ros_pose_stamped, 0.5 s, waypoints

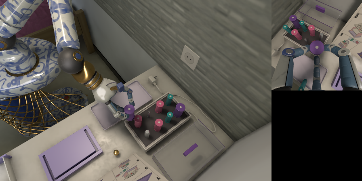R 541 -355 167, 57 -34 -75, -77 -55 -33, 37, tips 0 -27 146, 24 14 146, -21 12 146. Base. Camera 543 -632 749, 6 52 -85, 99 -13 0
pose: {position: {x: 0.5407, y: -0.3552, z: 0.1666}, orientation: {x: 0.806, y: -0.476, z: 0.353, w: 0.003}}
gripper: {position: 0.0366}
thumb: {thumb_x: 0.0000, thumb_y: -0.0269, thumb_z: 0.1464}
index: {index_x: 0.0243, index_y: 0.0141, index_z: 0.1463}
middle: {middle_x: -0.0209, middle_y: 0.0119, middle_z: 0.1456}
base: {forward: 0.0000, left: 0.0000, turn_left: 0.000}

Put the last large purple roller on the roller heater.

pose: {position: {x: 0.5964, y: -0.4153, z: 0.1580}, orientation: {x: 0.817, y: -0.453, z: 0.356, w: -0.011}}
gripper: {position: 0.0173}
thumb: {thumb_x: 0.0000, thumb_y: -0.0219, thumb_z: 0.1454}
index: {index_x: 0.0182, index_y: 0.0091, index_z: 0.1443}
middle: {middle_x: -0.0169, middle_y: 0.0099, middle_z: 0.1445}
base: {forward: -0.0001, left: -0.0002, turn_left: 0.000}
